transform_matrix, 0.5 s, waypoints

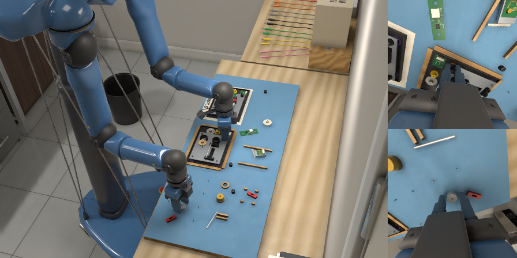R 384 -312 44, 0 0 -100, -26 -97 0, 36. L 445 43 46, 1 0 -100, 26 -97 0, 12. Base. Camera 821 -1246 1400, -26 67 -70, 95 30 -7
right matrix: 0.966 -0.258 0.003 0.384 -0.258 -0.966 -0.001 -0.312 0.003 0.000 -1.000 0.044; gripper: 0.036
left matrix: 0.965 0.262 0.009 0.445 0.262 -0.965 -0.003 0.043 0.008 0.005 -1.000 0.046; gripper: 0.012
base: 0.000 0.000 0.000

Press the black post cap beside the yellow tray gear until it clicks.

right matrix: 0.966 -0.258 0.000 0.385 -0.258 -0.966 -0.003 -0.311 0.001 0.003 -1.000 0.044
left matrix: 0.965 0.262 0.003 0.445 0.262 -0.965 0.002 0.044 0.003 -0.001 -1.000 0.046; gripper: 0.027
